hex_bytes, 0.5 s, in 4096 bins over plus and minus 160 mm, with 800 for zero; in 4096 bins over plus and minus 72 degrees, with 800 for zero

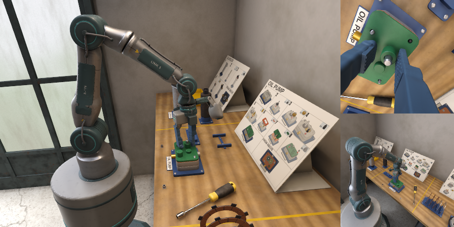R 50 491 759, 3 100 -6, 94 -1 34, 36. Base. Camera 569, -3 42 91, 100 7 0

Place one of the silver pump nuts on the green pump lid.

7DB7EC6777F58087EE9A7800800800
